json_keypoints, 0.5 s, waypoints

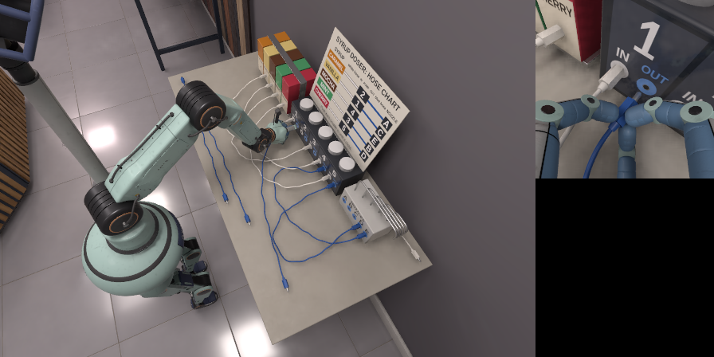R 662 237 46, 76 38 -53, 29 -92 -25, 10, tips 0 -15 133, 9 4 130, -11 9 133. Base. Camera 247 -498 1086, 19 45 -87, 92 -40 -1
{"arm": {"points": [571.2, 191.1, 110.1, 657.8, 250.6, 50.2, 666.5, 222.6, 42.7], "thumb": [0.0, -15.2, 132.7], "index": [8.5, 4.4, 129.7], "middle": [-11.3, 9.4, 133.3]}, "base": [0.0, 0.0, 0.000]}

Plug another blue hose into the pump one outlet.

{"arm": {"points": [580.9, 194.2, 113.8, 669.5, 245.7, 50.6, 674.4, 227.0, 45.5], "thumb": [0.0, -8.2, 128.7], "index": [7.6, 3.5, 129.8], "middle": [-5.3, 0.4, 127.2]}}
